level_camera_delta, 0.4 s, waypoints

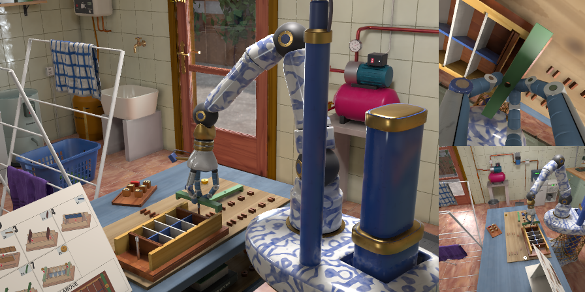R -74 668 1449, -10 99 -14, 62 17 77, 14, tips 0 -23 146, 7 9 141, -6 9 141. Base. Camera 785, -1 33 94, 100 2 0

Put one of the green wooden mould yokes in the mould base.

R501505500500500500486t500518491i492490494m508490494 B500500500
